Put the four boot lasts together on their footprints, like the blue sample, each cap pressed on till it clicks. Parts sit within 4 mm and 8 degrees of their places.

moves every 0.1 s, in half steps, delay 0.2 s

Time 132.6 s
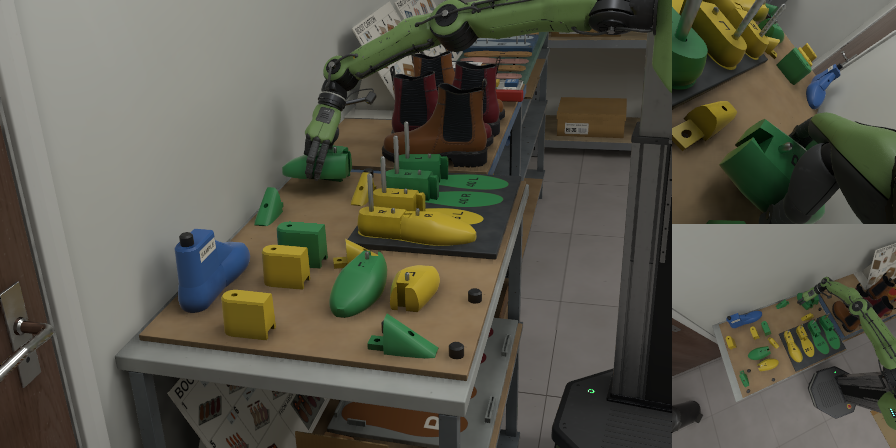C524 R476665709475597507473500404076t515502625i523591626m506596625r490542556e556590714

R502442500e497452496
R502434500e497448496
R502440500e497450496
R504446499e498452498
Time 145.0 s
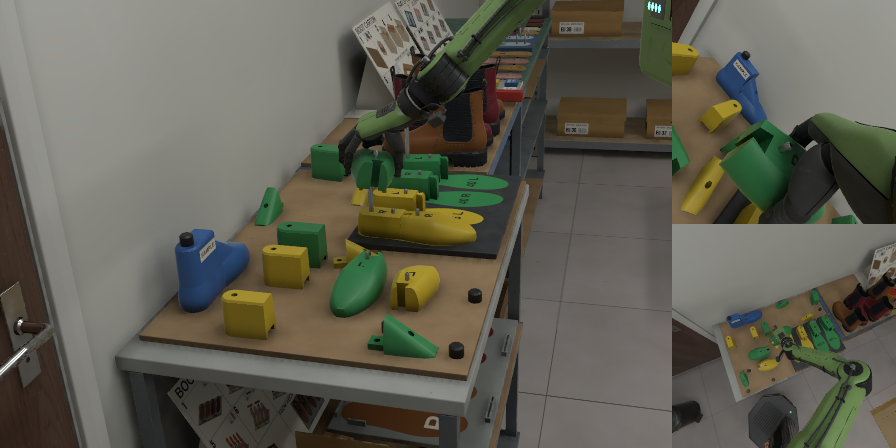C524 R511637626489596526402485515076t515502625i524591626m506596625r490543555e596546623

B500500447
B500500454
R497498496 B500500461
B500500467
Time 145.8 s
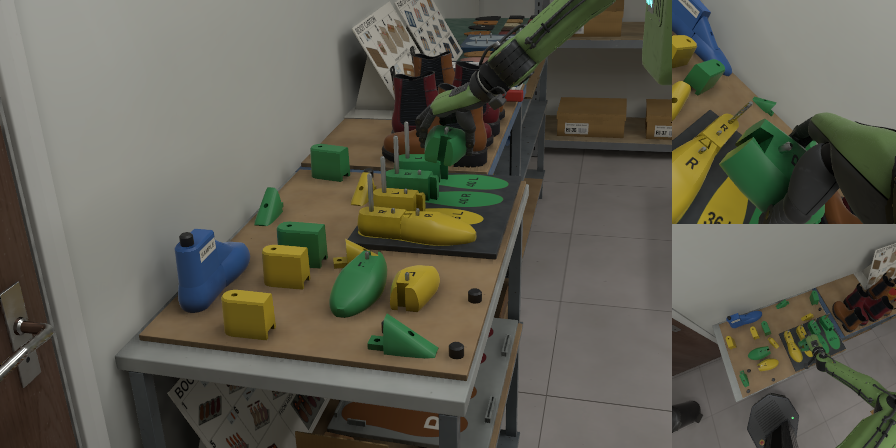C524 R544637648496596528409485538076t515502625i524591626m506596625r490543555e626546625

hold
hold
R500498498
hold
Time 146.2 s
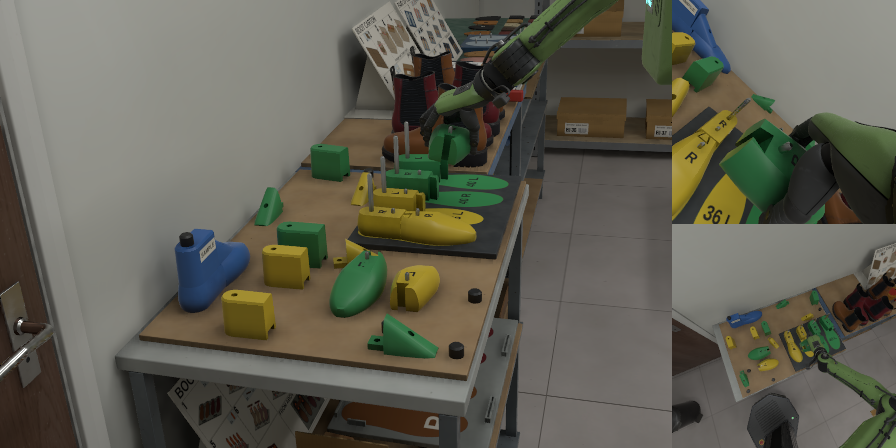C524 R545637649496596527409485538076t516502625i524591626m506596625r490543555e626546626

hold
R513504502500510500500
R524512508500522502500
R535520512500532502500
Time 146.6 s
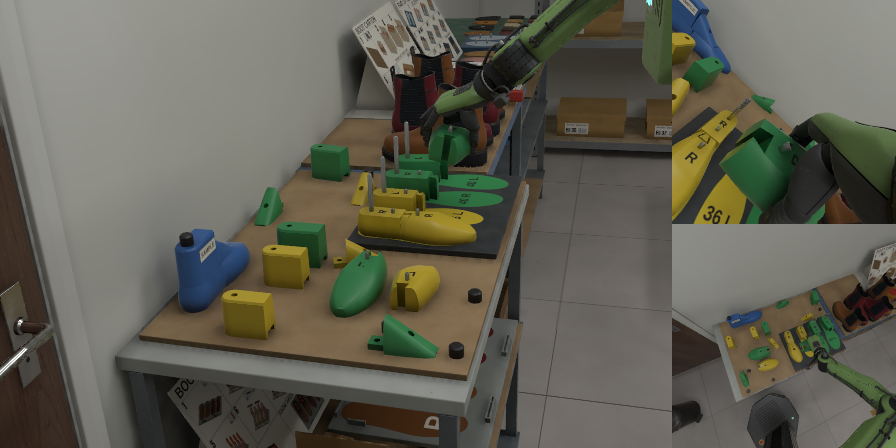C524 R546638649497596528410485542076t516502625i524591626m506596625r490543555e627547625

R542522514500536502500
R544526516500536500500
R542526516502536500500
R542526516502538500500t501549491
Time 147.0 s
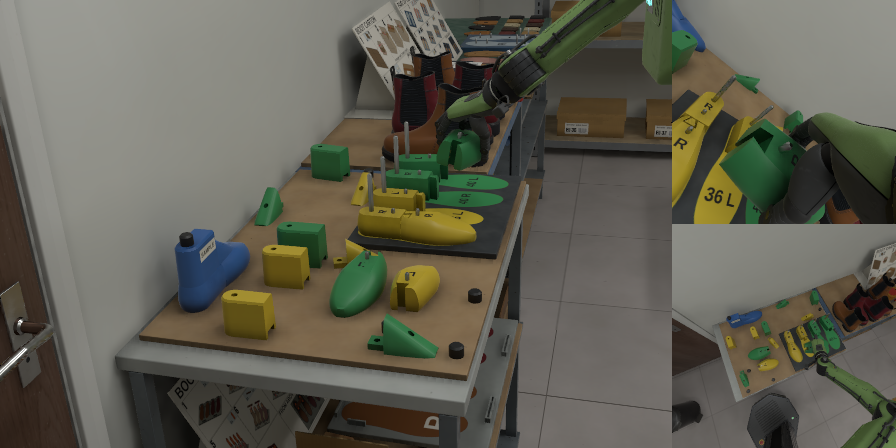C524 R554642652502596528422484561076t516502625i524591626m506596625r490543555e632555622

R542526516502538500500
R542526516500536500500
R540526515500536500500
R538528515502538498500
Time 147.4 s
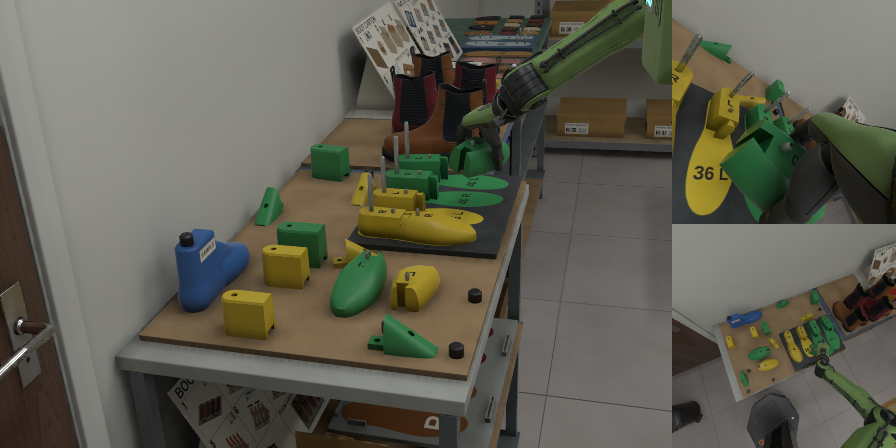C524 R563649656510596527441484579076t515502625i524591626m506596625r490543555e635565616

R533528514502538498500
R527528515500536498500
R523526516500536498500
R516526519499536496500
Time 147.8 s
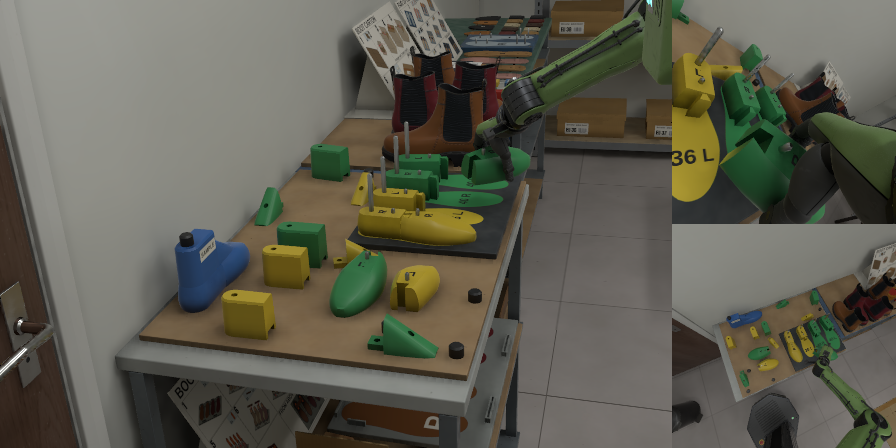C524 R571655659517596523465484592076t515502625i524591626m506596625r490543555e634575611

R506524521500536498500
R495520525498536498500
R485516529498536498500
R472506534496534499500
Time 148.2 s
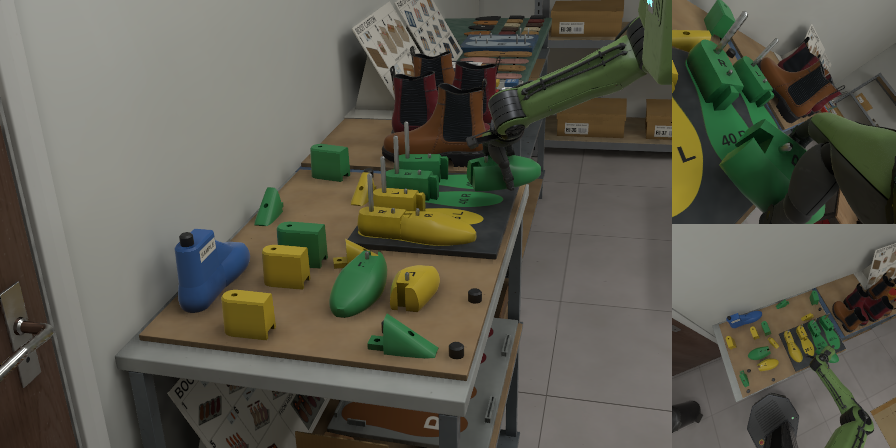C524 R573661664524596517490485598076t515502625i524591626m506596625r490543555e625585606

R460498536494534501500
R452486538493530503500
R450478536491526506500
R447468533491522506500
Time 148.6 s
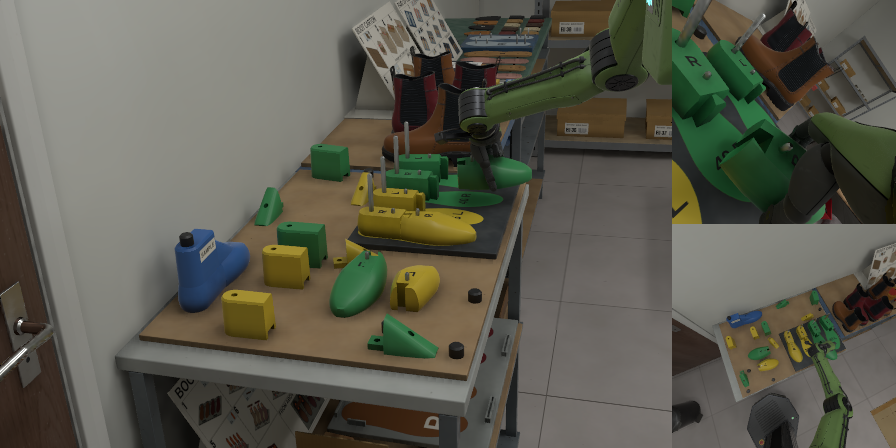C524 R565662671527596505515490598076t515502625i524591626m506596625r490543555e605589604

R450466526489520506500
R460470516489516506500
R473478507493510505500
R488488502496504503500
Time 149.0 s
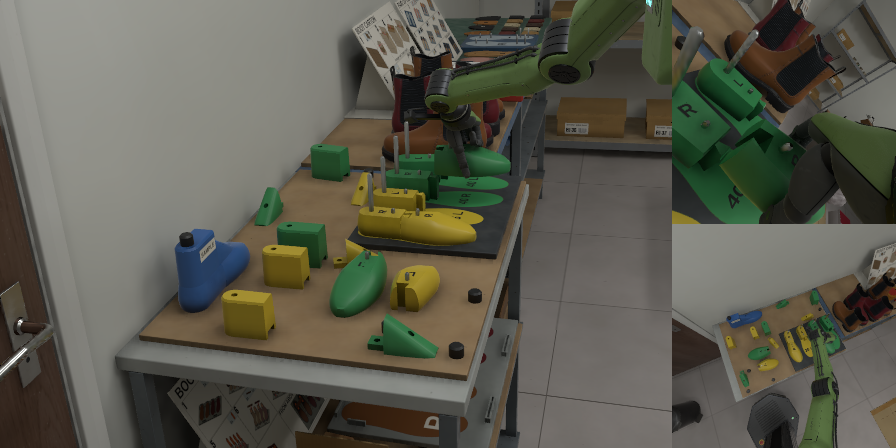C524 R556657676523597494529499596076t515502625i524591626m506596625r490543555e586582606

R498492500
hold
hold
hold
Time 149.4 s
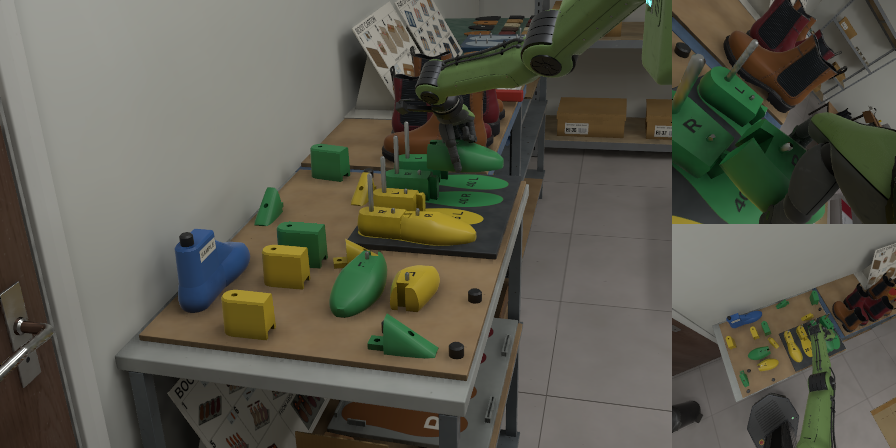C524 R554655677522597491531501595076t515502625i524591626m506596625r490543555e584581606

hold
hold
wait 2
R502498500
R502498500500498500500
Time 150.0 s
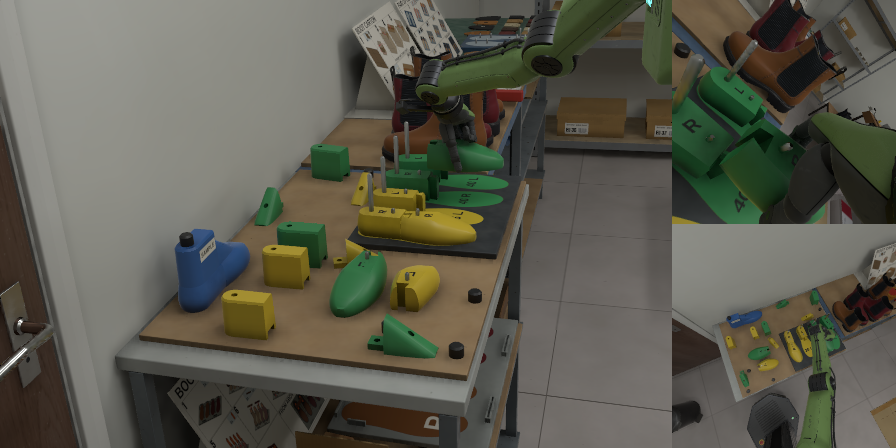C524 R554655677522597492531501595076t515502625i524591626m506596625r490543555e584581606

hold
hold
R500498498
R500508498e500510500
R500522498e500526500
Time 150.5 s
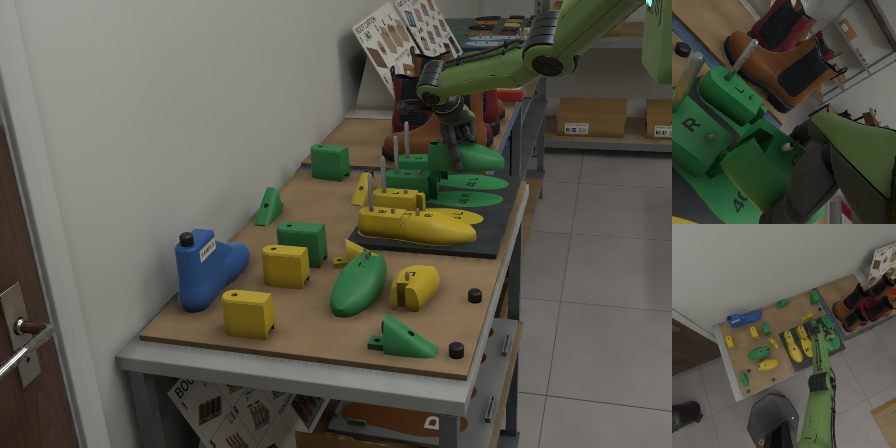C524 R554656677522597492530501595076t515502625i524591626m506596625r490543555e584581606

R500536500e498536500
R498536500e500542502
R498526500e500534502
Re500516500
